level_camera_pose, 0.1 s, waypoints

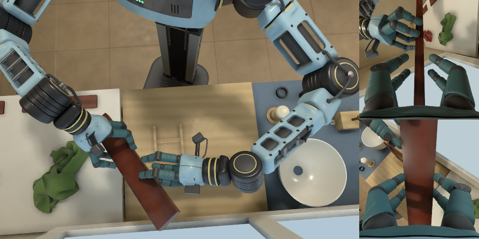R -152 608 27, 45 80 -40, -73 7 -68, 50, tips 19 -33 130, 19 33 131, -19 31 131, -19 -32 131. L -66 569 -20, -94 35 0, 33 89 -30, 38, tips 18 27 131, 19 -28 131, -19 -27 131, -19 27 131. Base. Camera 1854, 0 98 18, 100 0 0
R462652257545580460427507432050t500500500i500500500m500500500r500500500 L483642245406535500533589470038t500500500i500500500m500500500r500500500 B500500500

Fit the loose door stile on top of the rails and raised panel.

R462652257545580460427506432035t500531490i500451474m500453477r500549473 L479644245406534500532590470033t500498500i500502500m500504500r500497500
